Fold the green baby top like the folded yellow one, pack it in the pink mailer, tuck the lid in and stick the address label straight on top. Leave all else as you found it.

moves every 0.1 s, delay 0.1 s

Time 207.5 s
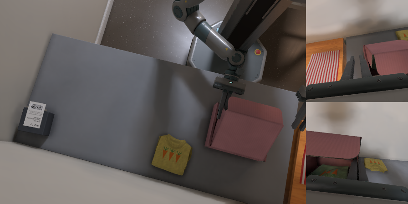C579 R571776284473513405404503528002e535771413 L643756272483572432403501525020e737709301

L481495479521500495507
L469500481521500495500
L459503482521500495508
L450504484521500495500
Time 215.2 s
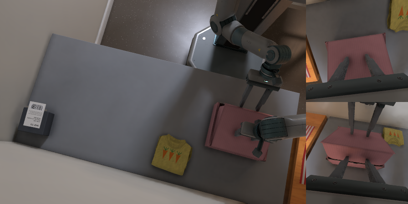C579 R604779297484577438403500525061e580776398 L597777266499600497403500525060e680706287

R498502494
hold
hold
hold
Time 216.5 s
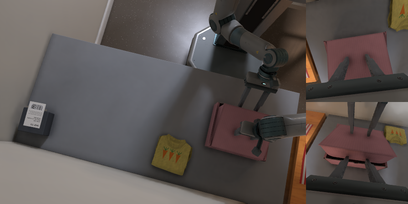C579 R604784296484577438403500525061e579776400 L597779267499600497403500525060e680708288

hold
R500503501
hold
hold
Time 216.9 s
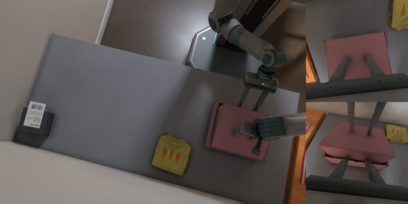C579 R604786297484577438403500525061e578777402 L597780268499600497403500525060e680708288

R501497503
R501494505e498499499 L501502502
R502492507e499500499 L501503502
R502491508e499500499 L501504502
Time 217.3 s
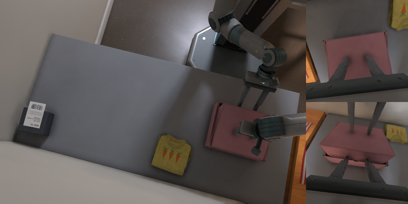C579 R604785298484577438403500525061e578777403 L597780268499600497403500525060e680709288

R502491508 L501506502
R503491509 L501507503
R503491509 L501509503
R502492509 L501510503e498502501
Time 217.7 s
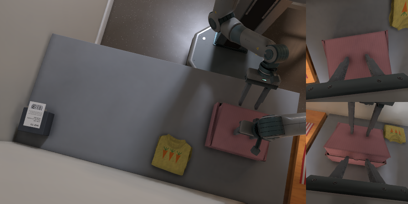C579 R605783300484577438403500524061e578777403 L597782268499600497403500525060e681709288

R501494506 L501511503
R500496504 L501511502
L501510502
R500499501 L501510501
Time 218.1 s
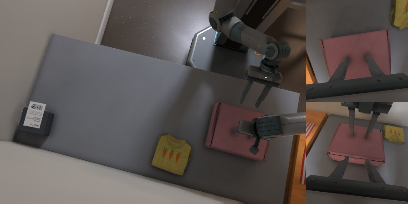C579 R605781302484577438403500524061e579777403 L597786269499600497403500525060e681710289

L501509501
L501507501
L500505501
hold
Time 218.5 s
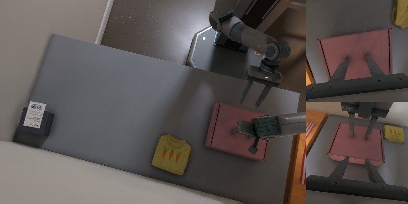C579 R605781302484577438403500524061e579777403 L597788269499600497403500525060e680712289

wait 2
L501497501
L501492501
L500486500
L499479500
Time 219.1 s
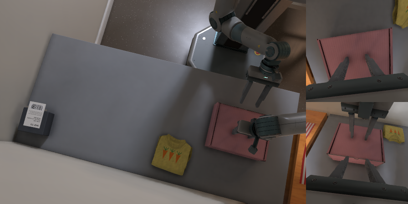C579 R605781302484577438403500524061e579777403 L598788269500600497403500525060e681712289

L499474500
L499469499
L499464497
L498459497
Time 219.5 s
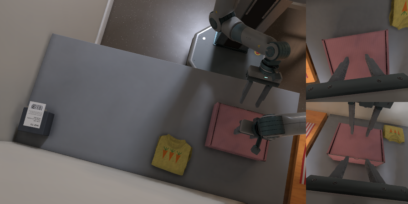C579 R605781302484577438403500524061e579777403 L597780269499600497403500526060e681708288

L498454496
L498452497
L499464497
L500480500
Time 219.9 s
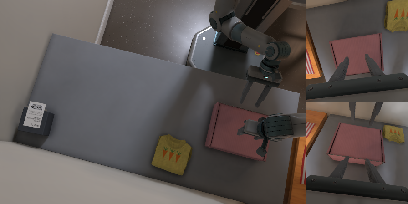C579 R605781302484577438403500524061e579777403 L597766267499600496403500525060e681700285

hold
L500498501
hold
hold
hold
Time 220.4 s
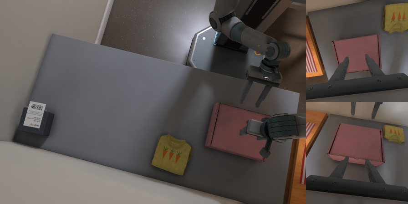C579 R605781302484577438403500524061e579777403 L597761266499600497403500525060e680698285

hold
L499499502
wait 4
B500495500
B500485501
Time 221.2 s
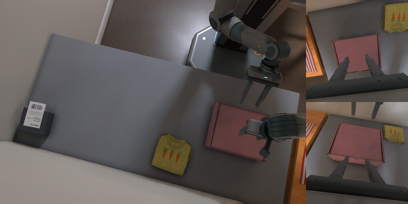C579 R605781302484577438403500524061e579777403 L597761267500600497403500525060e680698285

B500473501
B500462501
B500452500
B501444501
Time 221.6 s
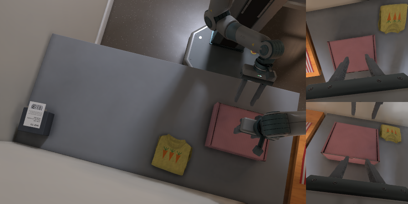C579 R597781304484577438403499524061e570777406 L588761269499600497403500525060e671698287

B501438501
B501433502
B500430502
B500429502
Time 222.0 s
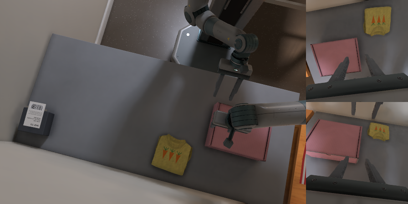C579 R573781310484577438403500524061e546777412 L564761275499600497403500525060e648698293

L499499502 B500430501
B501432501
B501436501
B500442501
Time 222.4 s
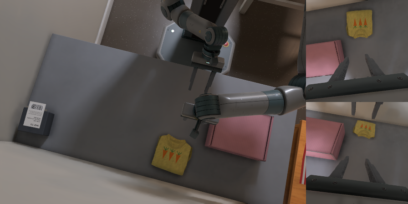C579 R545781317485577438403500523061e518777418 L537761282500600497403500525060e621698301

B500450501
B500459501
B500470501
B500481500
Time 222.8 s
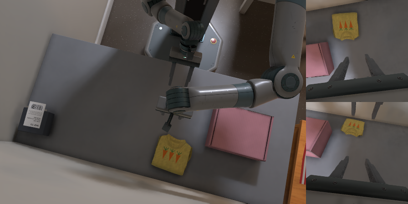C579 R525781322485577438403500523061e498777423 L516761287500600497403501524060e600698306

hold
hold
hold
hold
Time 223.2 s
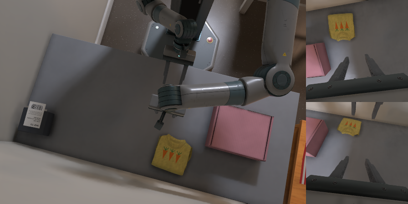C579 R520781323485577438403500523061e493777425 L512761288500600497403501524060e596698307

hold
hold
hold
hold
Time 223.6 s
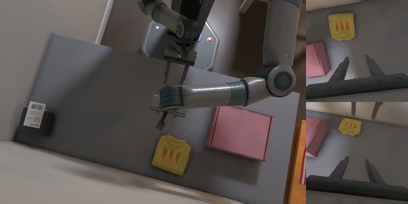C579 R521781323485577438403500523061e493777425 L512761288500600497403500524060e596698307

hold
R486495502497504496497
R471490503493507491500
R458487504491510488496
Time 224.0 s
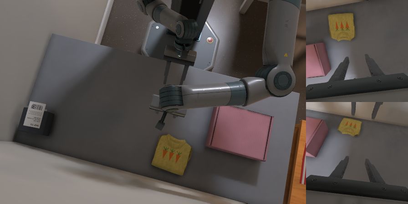C579 R520781323485577438403501524059e493777425 L512761288500600497403500524060e596698307

R455486504490511487496
R453487503490511487500e475502525
R453489502489511487500e473501526
R453490502489511487500e473500526
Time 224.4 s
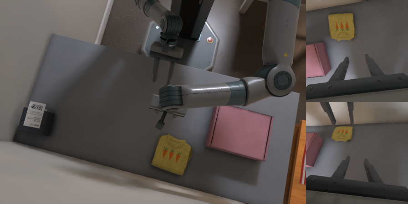C579 R506777324488572431408518534054e486778433 L512761288500600497403500524060e596698307

R452491502489512487496e476499527
R452491502490512487500
R451492502490511487500
R450493502490511487500
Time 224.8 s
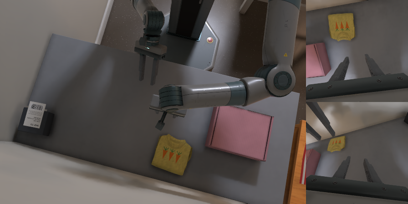C579 R490774324490565425417536543050e477778443 L512761288500600497403500524060e596698307

R449495502490511488496
R449496501490511487500
R448498501490512488497e482494525
R447498501490511488500
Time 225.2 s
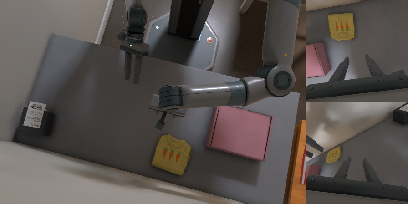C579 R473772325489558419430553547046e470776452 L512761288500600497403500524060e596698307

R446500501490511488500
R443501501490510488500
R440503501490511488496
R438503500490511488500
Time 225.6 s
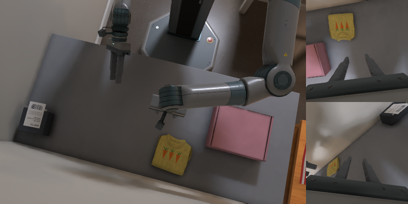C579 R455772325487550415445568548043e464774459 L512761288500600497403500524060e596698307

R437504500491511488500
R436505500491510489500
R436506500491510489496
R437506499491511489500e481494502
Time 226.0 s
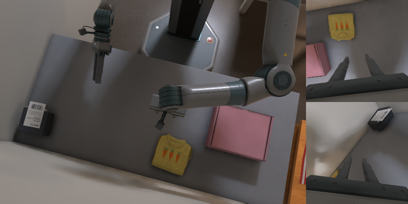C579 R433774324483543411461580546039e458771464 L512761288500600497403500524060e596698307

R439507498491511488500e483495498
R442507498491511488500e486497494
R445507497490510488495
R450506497490511489500
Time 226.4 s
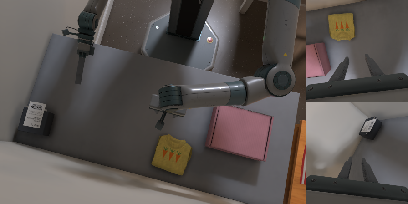C579 R412777323478537410478588541035e451769464 L512761288500600497403500524060e596698307

R455506496491510489500
R460506495493508491500
R463506495495506493500
R465507494497505495500
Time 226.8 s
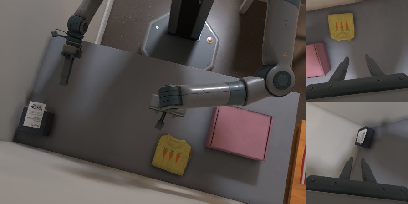C579 R396779322472530409494594533030e448769461 L512761288500600497403500524060e596698307

R467507494497504496500
R469506494497504497500
R471507494497503496500
R473507493497504496500
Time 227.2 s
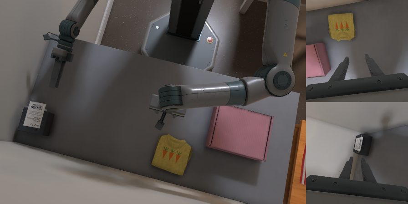C579 R384782319469528409501596529030e443767457 L512761288500600497403500524060e596698307

R475507493497503496500
R478508492497504496500
R481506492498503497500
R489505494
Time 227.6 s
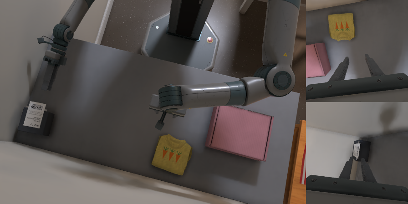C579 R375785317467526409507596526030e437765454 L512761288500600497403500524060e596698307

R494501498499501499500
hold
hold
R502499501
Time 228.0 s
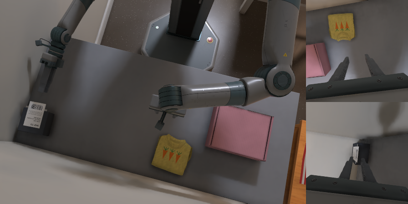C579 R372786315466526409509597524030e435764451 L512761288500600497403500524060e596698307

hold
hold
hold
R502498500
hold
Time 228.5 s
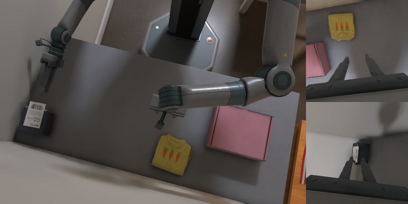C579 R372787315466526409509597524030e435764451 L512761288500600497403500524060e596698307

hold
hold
R499501495497500502497
R496504490494500503500
R493506486491500504496
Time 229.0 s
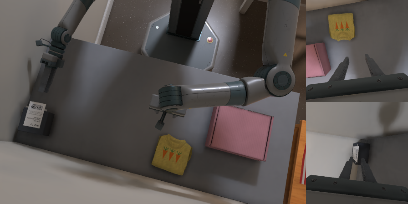C579 R372787315466525409509597523028e435764451 L512761288500600497403500524060e596698307

R492506486490500504496
R492505485489500504500
R493504487490500503500
R494502487493500502500
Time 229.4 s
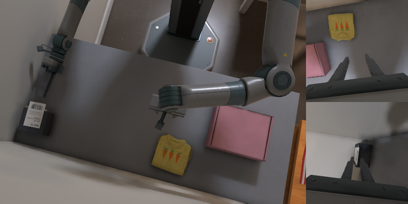C579 R370789309465513407505599513023e426759448 L512761288500600497403501524060e596698307

R494501488497500501496
R495499487499500501500
R495499486
R496499486
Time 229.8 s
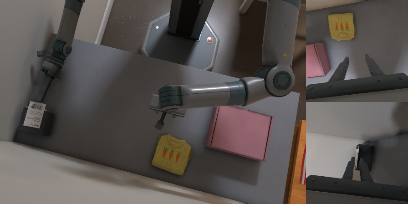C579 R367790305465507407503600506019e420755442 L512761288500600497403500524060e596698307

R496499486
R498499491
R500498495500500500497
hold
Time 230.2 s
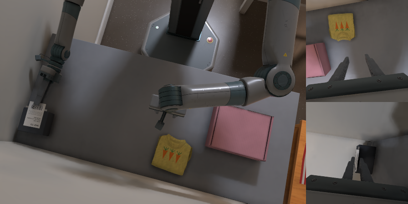C579 R365791300465507407502600506019e418754437 L512761288500600497403501524060e596698307

R501498501500500500495
hold
R501499501500500500497
hold
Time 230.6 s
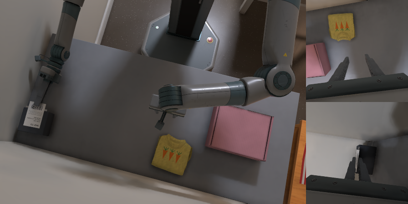C579 R365790300465507407502600506011e418753436 L512761288500600497403500524060e596698307

R502498500500500500497
hold
hold
hold
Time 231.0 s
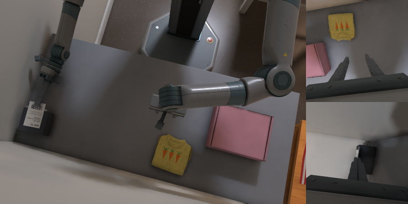C579 R365790300465507407502600506000e418753436 L512761288500600497403500524060e596698307

R502498501
R502497500
R501495500
R501493500
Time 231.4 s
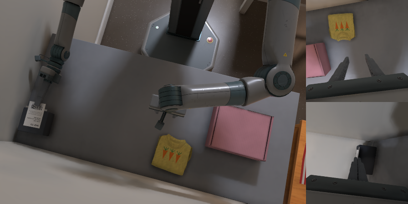C579 R365790300465507407502600506000e418754436 L512761288500600497403501524060e596698307

R501492500
R501491500501500499500
R501491500502500499500
R501490500502500499500
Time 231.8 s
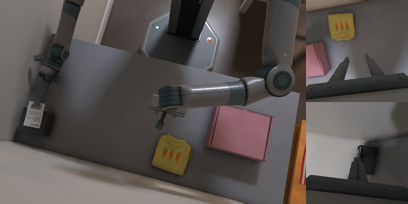C579 R365789300465507407502600507000e419754437 L512761288500600497403500524060e596698307

R501490500502500499500
R502490500
hold
hold
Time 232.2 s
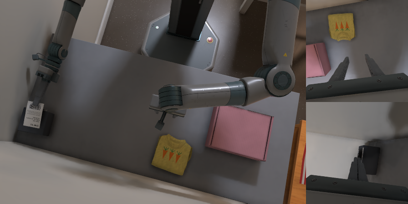C579 R365786299465510407504599509000e420755438 L512761288500600497403500524060e596698307

R501497501
hold
hold
hold
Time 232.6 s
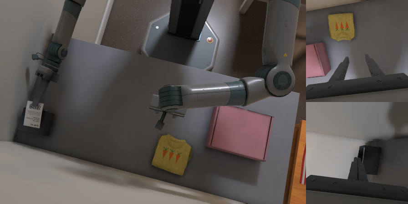C579 R365785299465510407504599509000e421755438 L512761288500600497403500524060e596698307

hold
R501498501
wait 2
R501498501
hold
Re494496499
Re491493499
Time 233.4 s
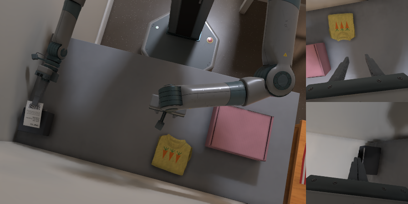C579 R365785299465510407504599509000e420755438 L512761288500600497403500524060e596698307

Re488490499
Re486488499
R502498501e483485499
Re481483498
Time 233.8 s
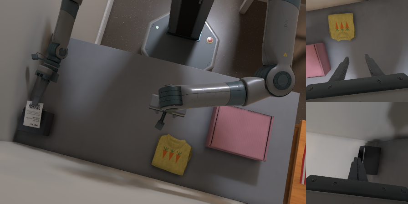C579 R365785299465510407504600509000e417753439 L512761288500600497403500524060e596698307

R502493501501500500500e485486500
R501485501e498498502
R501477502e507507504
R503474502e503502506
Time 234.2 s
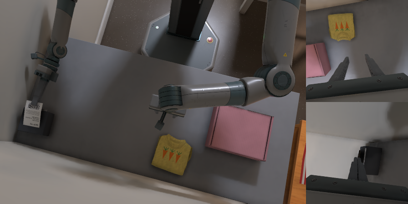C579 R365783299465511407504599510000e413749440 L512761288500600497403501524060e596698307

R505472503e487487508
R507470503e474474508
R510471505e470469509
R515472506e473470509
